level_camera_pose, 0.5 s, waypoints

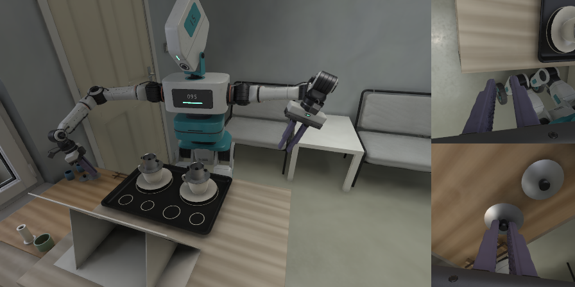R -676 712 933, 32 94 11, -32 0 95, 14. L 253 433 705, -33 94 6, -93 -34 16, 24. Base. Camera 1438, -1 50 86, 100 3 0
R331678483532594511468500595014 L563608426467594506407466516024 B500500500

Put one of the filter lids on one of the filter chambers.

R363645469532594512463500593000
